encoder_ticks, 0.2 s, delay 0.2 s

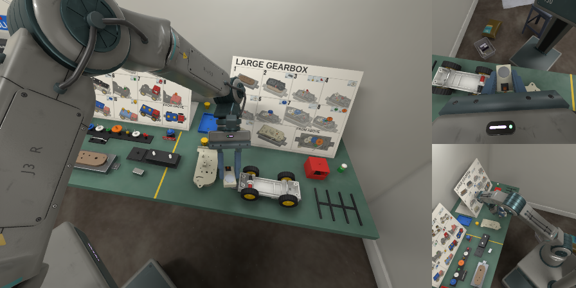R joints -33 52 -30 87 -4 80 -39, 521 26 94, -47 -50 -73, -73 68 0, 33. Torso joints 501. Camera 266 -129 550, 51 42 -75, 67 -74 5
1675,2640,1711,3036,2005,2961,1601,33,501

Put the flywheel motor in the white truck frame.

1642,2590,1717,3140,1825,2759,1457,23,501
